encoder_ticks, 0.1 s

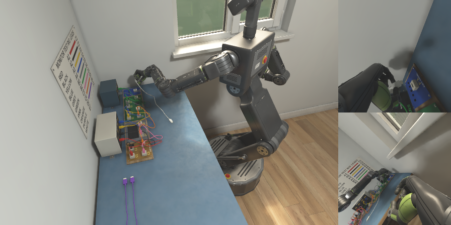R joints -35 13 7 131 93 -50 9, 279 -83 130, 0 100 -9, 100 0 -1, 9, tips 18 30 106, 18 64 108, 7 44 74, -10 40 66, -21 39 60. L joints 57 37 -64 72 12 -46 7, 698 320 90, 44 60 -67, -84 53 -9, 4, tips 19 -33 107, 18 -59 109, 6 -45 63, -10 -43 56, -22 -42 51. Torso joints 426. Base. Camera -451 1067 898, 56 -52 -65, -72 -69 -9
1652,2195,2122,3538,3111,1478,2154,9,18,30,106,18,64,108,7,44,74,-10,40,66,-21,39,60,2697,2472,1322,2872,2184,1525,2122,4,19,-33,107,18,-59,109,6,-45,63,-10,-43,56,-22,-42,51,426,0,0,2048

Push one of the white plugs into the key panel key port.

1652,2196,2122,3538,3111,1478,2154,9,18,30,106,18,64,108,7,44,75,-10,40,66,-21,39,59,2710,2443,1293,2767,2198,1593,2054,0,22,-57,91,23,-37,93,6,-44,63,-10,-43,56,-21,-41,51,426,0,0,2048
